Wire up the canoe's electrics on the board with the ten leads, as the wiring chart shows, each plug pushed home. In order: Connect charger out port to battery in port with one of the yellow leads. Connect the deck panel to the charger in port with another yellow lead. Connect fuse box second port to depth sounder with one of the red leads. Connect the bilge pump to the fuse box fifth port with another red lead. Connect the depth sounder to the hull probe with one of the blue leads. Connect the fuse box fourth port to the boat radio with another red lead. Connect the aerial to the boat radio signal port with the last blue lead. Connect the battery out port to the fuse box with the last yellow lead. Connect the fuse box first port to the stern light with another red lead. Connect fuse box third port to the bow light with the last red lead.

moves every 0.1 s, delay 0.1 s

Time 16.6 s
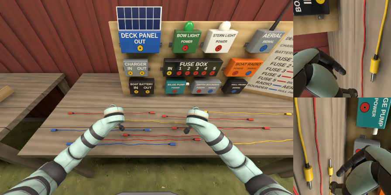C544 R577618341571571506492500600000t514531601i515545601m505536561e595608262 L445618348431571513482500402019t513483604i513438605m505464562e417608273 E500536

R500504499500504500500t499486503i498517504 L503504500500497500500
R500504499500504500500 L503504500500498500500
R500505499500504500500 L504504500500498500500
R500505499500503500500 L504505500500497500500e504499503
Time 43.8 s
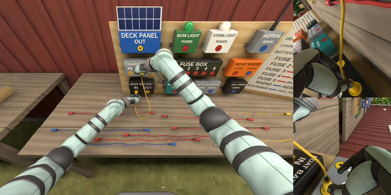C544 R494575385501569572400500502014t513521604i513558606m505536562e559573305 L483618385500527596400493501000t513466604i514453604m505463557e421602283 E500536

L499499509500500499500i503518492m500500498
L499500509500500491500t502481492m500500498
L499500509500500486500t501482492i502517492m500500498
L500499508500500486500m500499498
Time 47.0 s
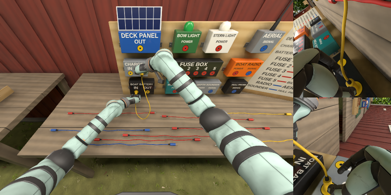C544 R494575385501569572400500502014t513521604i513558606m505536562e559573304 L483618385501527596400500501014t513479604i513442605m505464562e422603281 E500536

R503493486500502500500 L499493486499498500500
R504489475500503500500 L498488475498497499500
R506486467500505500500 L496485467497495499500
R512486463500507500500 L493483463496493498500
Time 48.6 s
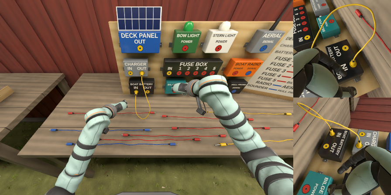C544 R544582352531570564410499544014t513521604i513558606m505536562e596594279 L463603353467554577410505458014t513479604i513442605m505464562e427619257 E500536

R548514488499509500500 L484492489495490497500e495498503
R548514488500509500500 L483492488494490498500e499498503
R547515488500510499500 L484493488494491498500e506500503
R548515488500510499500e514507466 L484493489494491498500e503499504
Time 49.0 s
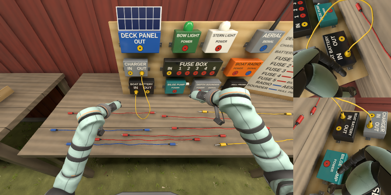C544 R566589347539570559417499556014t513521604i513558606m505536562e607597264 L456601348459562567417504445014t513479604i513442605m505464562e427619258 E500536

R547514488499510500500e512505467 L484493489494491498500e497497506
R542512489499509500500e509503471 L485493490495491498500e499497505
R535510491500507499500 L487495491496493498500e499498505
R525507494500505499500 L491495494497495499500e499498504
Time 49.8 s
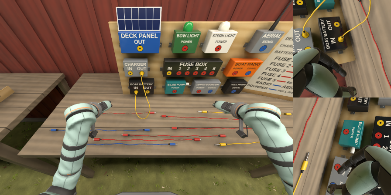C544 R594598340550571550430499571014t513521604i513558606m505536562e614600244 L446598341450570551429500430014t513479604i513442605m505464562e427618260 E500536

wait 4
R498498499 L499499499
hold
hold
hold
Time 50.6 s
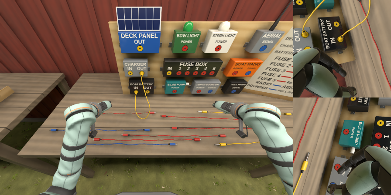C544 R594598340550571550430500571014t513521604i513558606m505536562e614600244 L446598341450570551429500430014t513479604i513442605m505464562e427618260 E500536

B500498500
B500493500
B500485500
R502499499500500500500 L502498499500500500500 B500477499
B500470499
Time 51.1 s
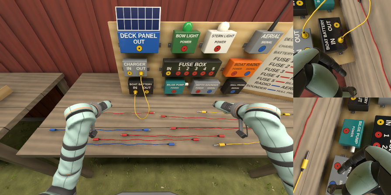C544 R595598340550571550430500571014t513521604i513558606m505536562e616600244 L446598341451571551429500430014t513479604i513442605m505464562e428618260 E500536

B500463499
B501456499
B501450498
B500445498
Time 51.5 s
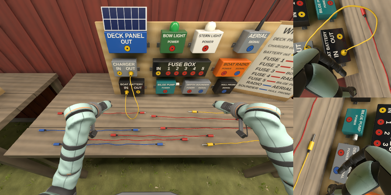C544 R594598340550571550430500571014t513521604i513558606m505536562e615600244 L446598342451571551429500430014t513479604i513442605m505464562e428618260 E500536

B500441498
B500437498
R501499499 B500433498
B500431498
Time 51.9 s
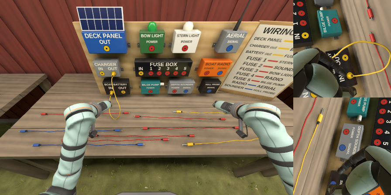C544 R594598340550571550430500571014t513521604i513558606m505536562e614600244 L446598341451571551429500430014t513479604i513442605m505464562e427618260 E500536

B501430498
B501429498
B500430498
B500432498
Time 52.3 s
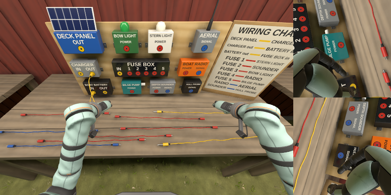C544 R594598340550571550430500571014t513521604i513558606m505536562e614600244 L446598341450571551429500430014t513479604i513442605m505464562e427618260 E500536

B501434498
B501436498
B500440498
B500445499
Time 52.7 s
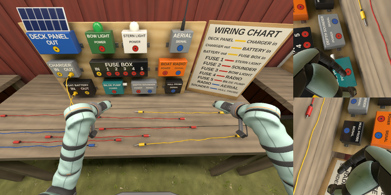C544 R594598340550571550430500571014t513521604i513558606m505536562e614600244 L446598341450571551429500430014t513479604i513442605m505464562e427618260 E500536

B500451499
B500457499
B500463499
B500470499
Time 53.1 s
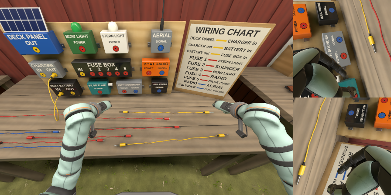C544 R594598340550571550430500571014t513521604i513558606m505536562e613600244 L445598341450570551429500430014t513479604i513442605m505464562e426618260 E500536

B500478499
B500485499
B500492500
hold
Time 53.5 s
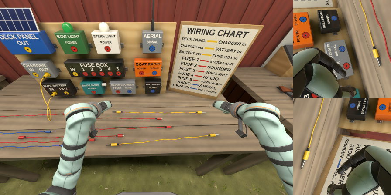C544 R595598341550571550430500571014t513521604i513558606m505536562e615600246 L446598342451571551429500430014t513479604i513442605m505464562e428618262 E500536

hold
hold
hold
hold
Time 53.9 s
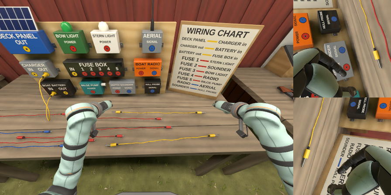C544 R595598341550571550430500571014t513521604i513558606m505536562e616600244 L447598342451571551429500430014t513479604i513442605m505464562e429618261 E500536

hold
R501502501500502500500t500499500i500501500 L502501501500498500500t500501500i500499500
R499505503500505500500 L503504503500496500500
R498508506500508500500 L505508506500492500500e498499502
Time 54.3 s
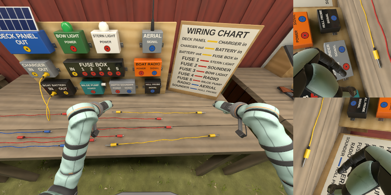C544 R595599341552571548432500573014t513520604i513559606m505536562e615601245 L447599342450571549430500428015t513479604i513441605m505464562e430618261 E500536

R496512509500511500500 L507511509500489500500t500501500e495497505
R495516512500515500500 L508515513500486500500e502497506
R495517514500517500500 L508517515500484500500e506497509
R494518514500517500500 L509518514500484500500e505496512
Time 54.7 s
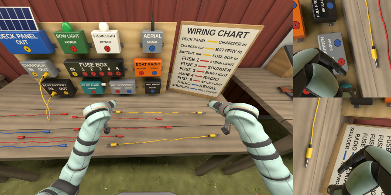C544 R594605346560571537447500585015t513520604i513559606m505536562e608606250 L450605347441571539445500417016t513480604i513441605m505463562e431617264 E500536

R494519514501517500500 L509518514500484500500e504494513
R494518514501518500500 L508517515500483500500e506492515
R494518514500517500500 L508517515501483500500e508491516
R494519514500517500500 L509518515500484500500e510491517
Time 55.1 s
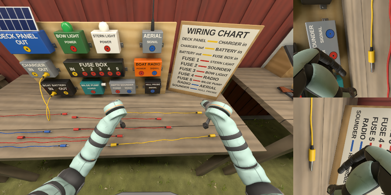C544 R591613352567571521471500596015t513520604i513559606m505536562e596611258 L453613353433571522468500405016t513480604i513441605m505463562e434614270 E500536

R495519514500517500500 L509517515500484500500e512490518
R495518514500517500500 L508517514500484500500e513489518
R495518514500516500500 L508517513501485500500e516489515
R495517511501514500500 L506516511501487500500
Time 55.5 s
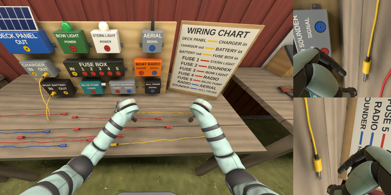C544 R589622357570571502497500600015t513520604i513559606m505536562e584612266 L456622359429570505493499400016t513480604i513441605m505463562e441610278 E500536

R496517508501510500500 L506516508500490500500
R498516504500506500500 L504515505500494500500
R500515502500504500500 L502514503500497500500
R500514500 L502513500
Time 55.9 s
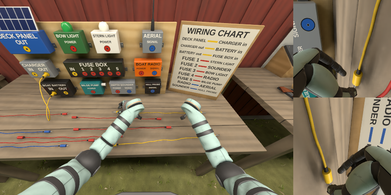C544 R587629361570571492511500599015t513520604i513559606m505536562e577611272 L457629363429570495506500400016t513480604i513441605m505463562e448606282 E500536

R501511499 L501511499
R502508499 L501507499
R501504499 L501504499
R501502499
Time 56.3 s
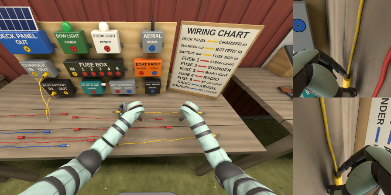C544 R587634361570571492512500599015t513520604i513559605m505536562e576612272 L458634363429570495507500400016t513480604i513441605m505463562e449606282 E500536

hold
L501500500
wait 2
Re514494505
R501501500e527486509
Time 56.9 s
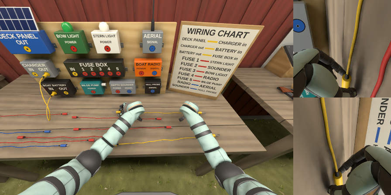C544 R587634361570571492512499599015t512520604i513559605m505536562e576612272 L458634363429570495507500400016t512481604i513441605m505463562e449606282 E500536

Re530481512
Re529478513
R501501499e526476514 Lt501500500
Rt502499501e523473515
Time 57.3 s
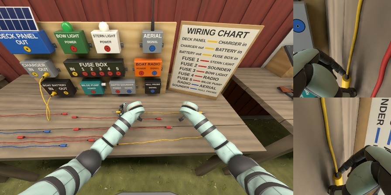C544 R587634361571570492512499599015t512519604i513559605m505536562e589604276 L458634363429570495507500400016t512481604i512441605m505463562e449606282 E500536

Re520470516
Re517468517
Rt502502500i500499500e514467518 Lt501499500i500501500
R502500499t501507500i500495500e508477513 L501499500t500495500i500505500
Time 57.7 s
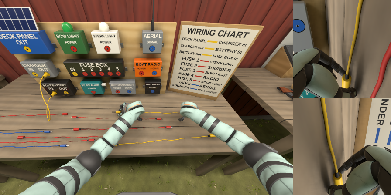C544 R587634361571570492512499599015t512520605i513559605m505536562e598591283 L458634363429570495507500400016t512481604i513441605m505463562e449606282 E500536

R502498500e502490506 L501497500
Rt501506500i500494500e498497503 L502497500i500506500
Rt501506500i501494500 Lt500496500i500505500
R500498499501500500500t501506500i501494500 L501498499t500496500i500505500
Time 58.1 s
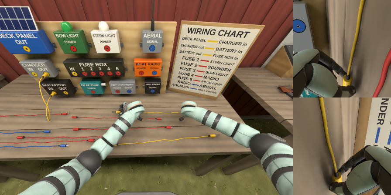C544 R587633361570571492512500599007t512526605i513555606m505536562e601585286 L458633363429570495507499400010t512476604i513445605m505463562e449606282 E500536

Rt500502499i500498499 Lt500496500i501506500
Rt501508497i501492497m500500499 Lt500499500i500502500
Rt501514495i502486495m500500497 Lt501493498i502508497m500500499
R500497500500499500500t502517494i503483494 L501497499500501500500t501487496i502513495m500500497
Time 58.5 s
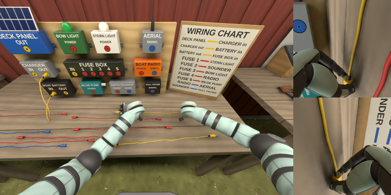C544 R587633361570571492512499599004t513528605i513552605m505536562e601585286 L458633363429570495507499400006t512475605i513449606m505463562e449606282 E500536

R499494499500498500500i503484494m500500497 L502493499500502500500t502484494i503516493
R498489499500495500500m500500497 L504488499500504500500i502515494m500500497
R497483499499492501500 L505483499500507500500t502484495i503516494m500500497
R493476497499490501500m500500497 L505478496500509500500t502484495
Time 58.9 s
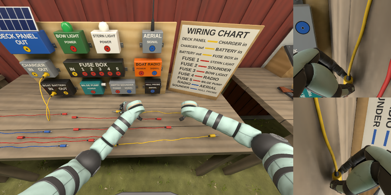C544 R586631361571570495508499600003t513528604i514551605m505537558e602584285 L458631363429570497503499400004t513473604i513450605m505463559e448606282 E500536

R488471494500489501500 L504475493500511500500m500500497e485504497
R483467490500488501500 L501475490500512500500e481505495
R478465487499487500500m500500498 L498476486499512500500e478505494
R475463484499486500500 L496477483499513499500m500500498e476505492
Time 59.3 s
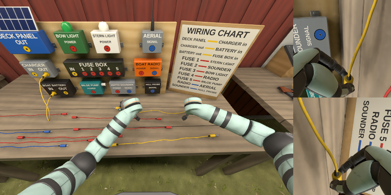C544 R580619359570572507491500600003t513528604i514551605m505537555e608578284 L459621361430571509487499401004t513473604i515450606m505463556e442608280 E500536

R472461482499486501500 L495479481499513500500e477506489
R471461481499487501500m500501498 L494478480500513500500
R471461481499487501500e498485509 L493478480500513500500t503484495m500499498
R471461481499486501500 L493479480499513500500
